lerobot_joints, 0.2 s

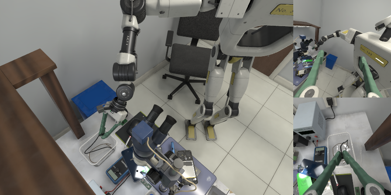R joints 26 84 -35 87 -27 -28 -60, 484 -800 148, 46 -42 -78, -67 -74 0, 4. L joints 93 35 -41 104 -64 53 -105, 416 48 634, -50 -85 -16, -87 48 12, 124. Torso joints 515. Camera 857 -642 960, -59 5 -81, 0 100 5
{"right_j1.pos": 26.0, "right_j2.pos": 83.7, "right_j3.pos": -34.9, "right_j4.pos": 87.1, "right_j5.pos": -26.9, "right_j6.pos": -27.9, "right_j7.pos": -59.5, "right_grip.pos": 3, "left_j1.pos": 93.3, "left_j2.pos": 35.3, "left_j3.pos": -40.9, "left_j4.pos": 104.3, "left_j5.pos": -63.7, "left_j6.pos": 52.8, "left_j7.pos": -105.2, "left_grip.pos": 100, "t1.pos": 515.2}

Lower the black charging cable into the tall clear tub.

{"right_j1.pos": 27.7, "right_j2.pos": 81.5, "right_j3.pos": -34.4, "right_j4.pos": 84.6, "right_j5.pos": -28.9, "right_j6.pos": -27.3, "right_j7.pos": -61.4, "right_grip.pos": 0, "left_j1.pos": 93.3, "left_j2.pos": 35.3, "left_j3.pos": -40.9, "left_j4.pos": 104.2, "left_j5.pos": -63.7, "left_j6.pos": 52.8, "left_j7.pos": -105.2, "left_grip.pos": 100, "t1.pos": 515.2}
